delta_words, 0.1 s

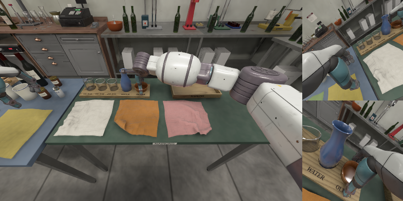R -71 471 600, 0 100 0, -7 0 100, 110, tips 21 -10 153, 33 121 156, 9 120 155. L -530 313 331, 0 100 0, -1 0 -100, 72, tips 22 -12 153, 34 -104 155, 9 -104 155. Base. Head 0 46. Camera 1333, 0 72 70, 100 0 0

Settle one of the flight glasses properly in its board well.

R right 0 open 9t500497500i501508498m500509500 L close 1t500500500i500499500 B500500500
